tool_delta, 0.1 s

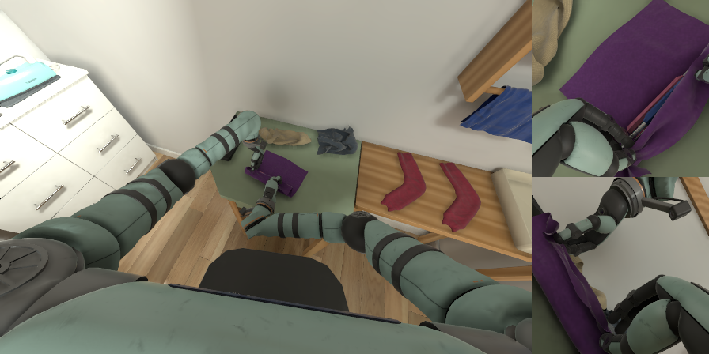R 38 602 335, 39 72 58, 19 -67 71, 10, tips 13 26 104, 18 51 105, 4 48 105. L -55 600 410, -28 77 -58, -47 -63 -61, 0, tips 13 -35 103, 18 -46 104, 3 -46 103. Base. Camera 1401, -1 85 52, 100 1 0

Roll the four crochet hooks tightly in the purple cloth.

R499497501500500500492t500504500i500496500m500495500 L500500500t501492497i499506498m500501500
